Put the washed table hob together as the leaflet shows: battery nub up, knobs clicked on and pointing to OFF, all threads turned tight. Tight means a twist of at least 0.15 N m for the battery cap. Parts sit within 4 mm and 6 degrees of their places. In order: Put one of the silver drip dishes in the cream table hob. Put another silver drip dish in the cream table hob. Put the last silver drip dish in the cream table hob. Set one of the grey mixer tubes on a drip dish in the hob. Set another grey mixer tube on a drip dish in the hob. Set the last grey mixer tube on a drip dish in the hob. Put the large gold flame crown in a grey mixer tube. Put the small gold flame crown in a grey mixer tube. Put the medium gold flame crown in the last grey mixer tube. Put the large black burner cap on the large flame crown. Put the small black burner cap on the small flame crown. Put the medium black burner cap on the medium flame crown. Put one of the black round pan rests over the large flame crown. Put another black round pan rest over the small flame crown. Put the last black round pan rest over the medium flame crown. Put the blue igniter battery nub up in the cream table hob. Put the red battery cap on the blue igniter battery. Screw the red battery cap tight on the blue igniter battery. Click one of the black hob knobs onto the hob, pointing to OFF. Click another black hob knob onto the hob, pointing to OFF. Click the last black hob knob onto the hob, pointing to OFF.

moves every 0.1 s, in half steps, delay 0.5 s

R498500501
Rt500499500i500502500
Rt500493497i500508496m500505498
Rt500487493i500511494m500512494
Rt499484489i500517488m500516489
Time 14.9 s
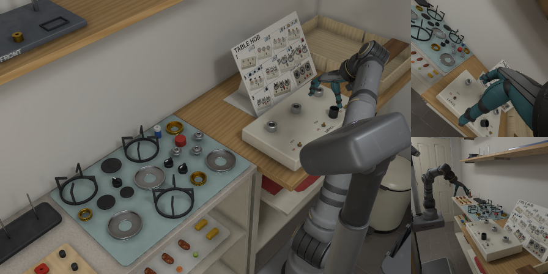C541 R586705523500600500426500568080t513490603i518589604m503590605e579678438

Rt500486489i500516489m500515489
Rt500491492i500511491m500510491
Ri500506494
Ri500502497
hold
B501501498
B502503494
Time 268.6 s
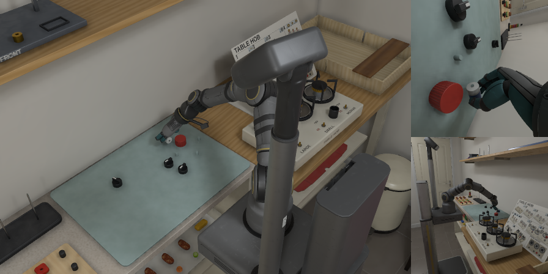C541 R456773562469582547426510434019t513523604i517556605m503555605e537690513

R496498497487508500500
R493498495475516499500
R490496494464524500500
R490498494462524501500
R490496494463526503500
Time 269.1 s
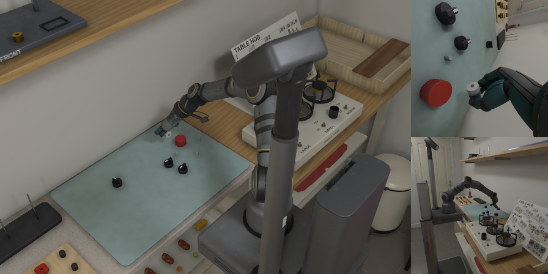C541 R456768561469583547426510434019t513523604i517556605m503555605e537687511

R490498494463526503500
R490498494462526501500
R490498494462526501500
R492498493462524501500
R492498493463524503500
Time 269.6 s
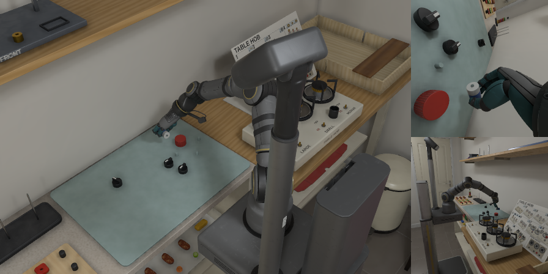C541 R455767560474591533417497444019t513523604i517556605m503555605e534689511

R493500495463526503500
R493500495462526501500t501517494
R493500495462526501500
R492500493462524501500
R492498493463524503500
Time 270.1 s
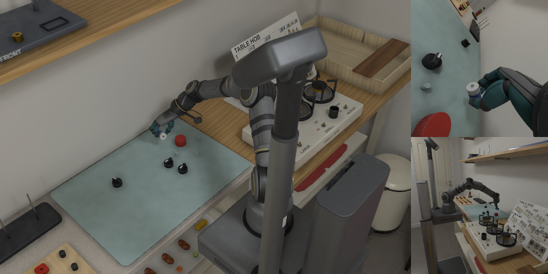C541 R453767558478597513409484463019t513523604i517556605m503555605e533691512

R492500493465526502500
R492500493464526500500
R492500493462526501500
R492500493462524501500
R495502494463526503500
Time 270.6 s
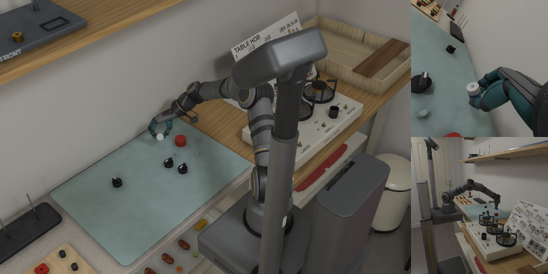C541 R451767556477597489404475487019t512523604i517556605m503555605e531694514

R494502492463526503500
R494504492463526503500
R494504492462524501500
R495506494462526501500
R495508496462526501500
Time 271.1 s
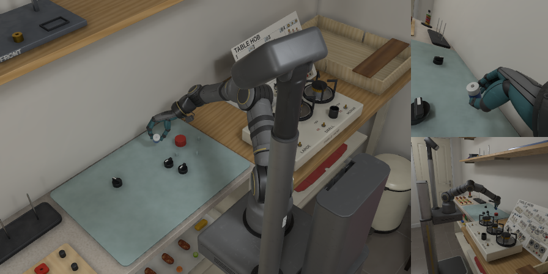C541 R449767553471590467404475514019t512524604i517556605m503555605e531696515

R498512496462526501500e500508504
R499514498463524503500
R500516500465524502500
R503524501470522502500
R503532501476518501500
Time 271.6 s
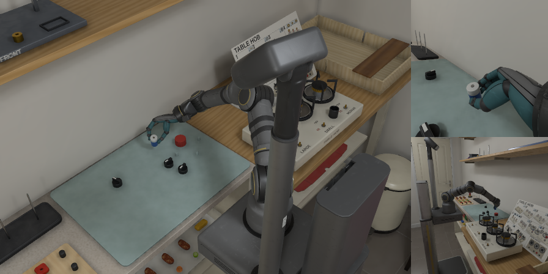C541 R447768551461576448411482542019t512524604i517556605m503555605e533698516

R502534499
R500530500
R500520500
R500510500499500498500
hold
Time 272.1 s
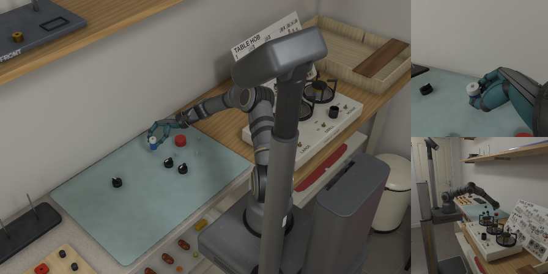C541 R446772550449560438420495560019t512524604i517556605m503555605e533701518

hold
hold
Rt501508498i500493498m500497499
Rt499500500i500499500m500499500
Rt500499500i500501500m500501500
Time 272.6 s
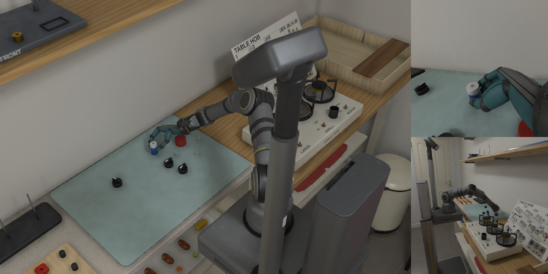C541 R446777550447557437422498563019t512524604i517556605m503555605e533704519

Rt500499500i500502500m500502500
Rt500499500i500502500m500503500
Rt500498500i500503500m500503500
Rt500491500i500508500m500508500
Rt500491500m500508500
hold
Rm501503500
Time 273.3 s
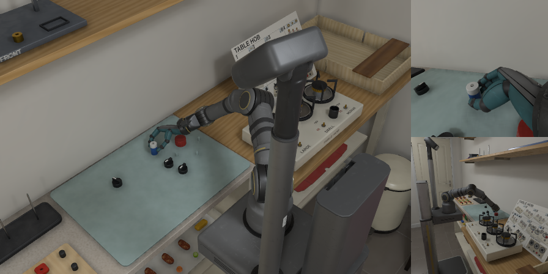C541 R447777550448557437422498563023t513521604i518558605m503557605e533704519

Ri500501500
hold
R505494506
R516482519
R523468528505500497500
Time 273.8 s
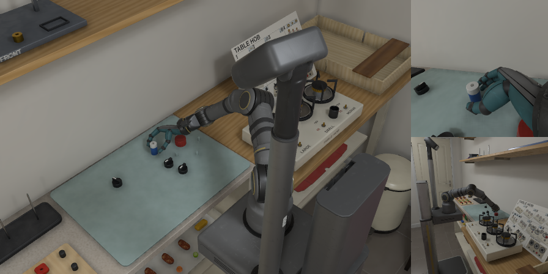C541 R447777550448557437422498563041t512512604i518567605m503567605e533704519

R524456530514502488500
R518450522521502480500
R510448511528502472500
R501448502532504470500
R495448496534504469500
R490448489534504469500
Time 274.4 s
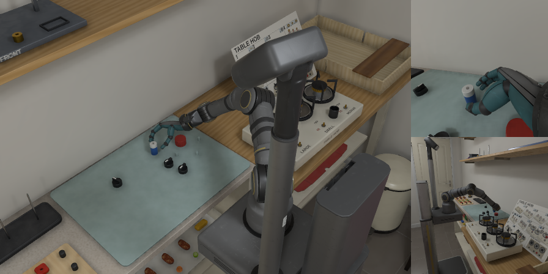C541 R450772554449560439423498563042t513512604i518567605m504567605e534701518

R487450484535502467500
R484454481535502467500
R482456478535504467500
R480456479534504469500
R480456479534504469500
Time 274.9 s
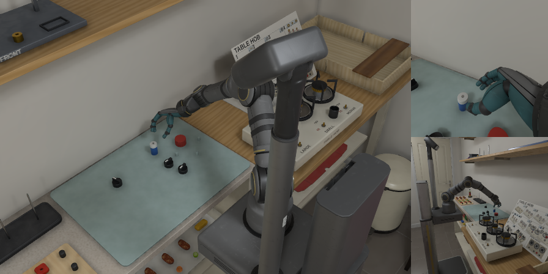C541 R451763556461581455424499565042t513512604i518567605m504567605e531687510

R480456479534504469500
R480456479533504468500
R484464481528504475500
R491478491517502485500
hold
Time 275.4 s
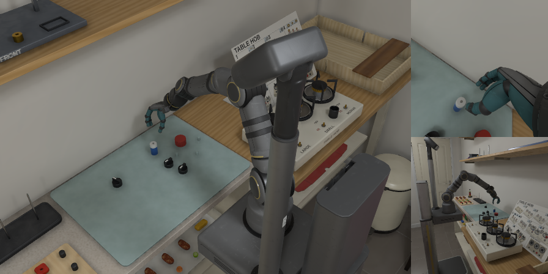C541 R448752552484597482426500567042t513512604i518567605m504567605e521671491

R501498502
hold
R500500500
R501514502
R501538502
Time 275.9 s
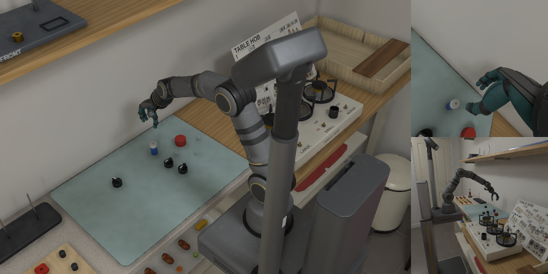C541 R445746549500600500427500569042t513512604i518567605m504567605e515668480

R503564501
R503584501
R504590503
R504586503
R503570501
R502552499
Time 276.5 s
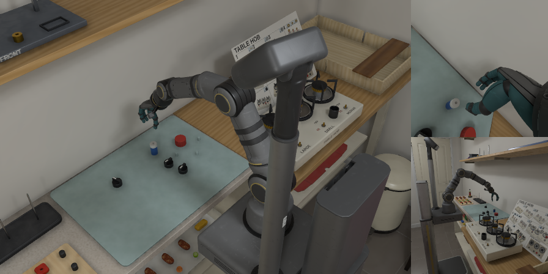C541 R445748549500600500427500569042t513512604i518567605m504567605e514668481

R502534499
hold
hold
R500500500
hold
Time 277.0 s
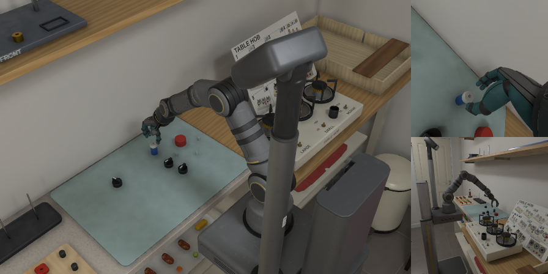C541 R446766549500600500427500569042t513512604i518567605m504567605e510674487

hold
Rt500505500i500495500m500496500
hold
Rt500505500i500495500m500496500
Rt500504501i500495500m500496501
Ri500495500m500496501
Rt500503500i500495500m500495500
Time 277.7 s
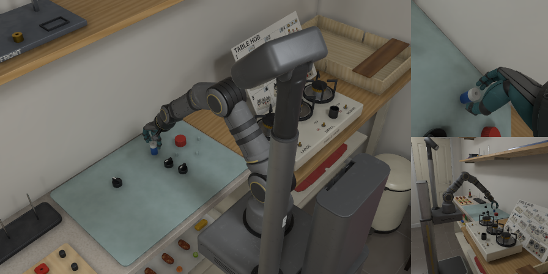C541 R446771549500600500427500569042t513512604i518567605m504567605e509675489

Rt500505500i500495500m500494500
Rt500505500i500495500m500494500
Rt500505500i500494500m500495500
Rt500499500i500500499m500494500
Rt500504499i500497499m500498499
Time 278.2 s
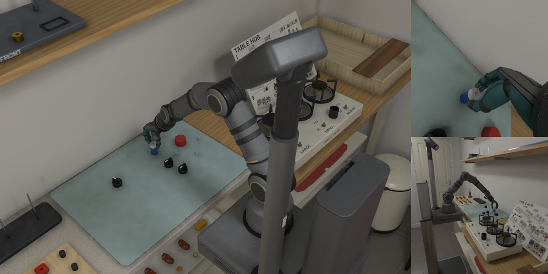C541 R446771549500600500427500569029t513518605i518559605m504561606e509675489

Rt501511497i500493498m500498498
Rt501518495i499490497m500497498
Rt501514497i499492498
R501490502
R501472502i500491498
